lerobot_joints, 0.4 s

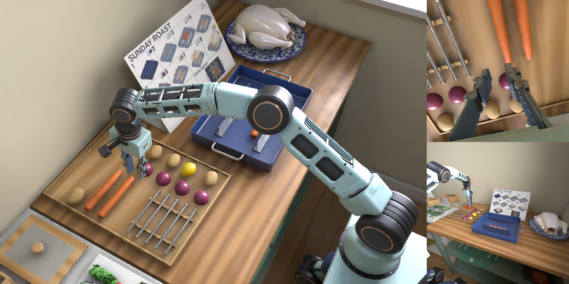R joints 9 57 33 56 -29 71 -70, 695 67 95, 6 0 -100, 100 -2 6, 29. Torso joints 351. Base. Camera 130 609 1148, 31 -55 -78, -87 -49 0
{"j1.pos": 8.9, "j2.pos": 56.6, "j3.pos": 32.9, "j4.pos": 55.9, "j5.pos": -29.2, "j6.pos": 70.7, "j7.pos": -69.6, "grip.pos": 21, "t1.pos": 351.4, "forward.pos": 0.0, "left.pos": 0.0, "turn_left.pos": 0.0}

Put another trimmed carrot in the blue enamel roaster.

{"j1.pos": 1.4, "j2.pos": 62.0, "j3.pos": 31.7, "j4.pos": 45.1, "j5.pos": -30.3, "j6.pos": 73.0, "j7.pos": -67.5, "grip.pos": 21, "t1.pos": 351.4, "forward.pos": 0.0, "left.pos": -0.1, "turn_left.pos": 0.0}
